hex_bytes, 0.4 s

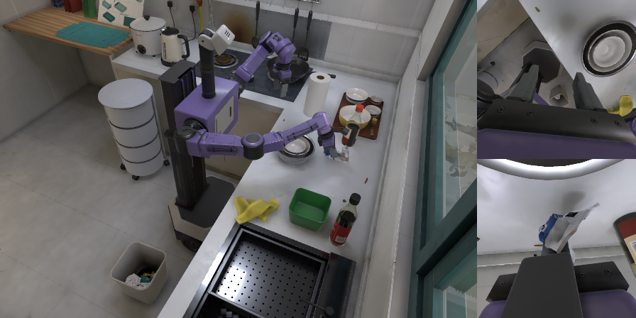R 473 1045 1097, 46 88 -9, 19 0 98, 3. L 214 848 1330, 0 100 0, 35 -1 -94, 60. Base. Camera 1899, 1 70 71, 100 -2 0

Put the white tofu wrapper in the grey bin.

7CA80271B7FB7F87FFFFF8008008008008008005F6800800800
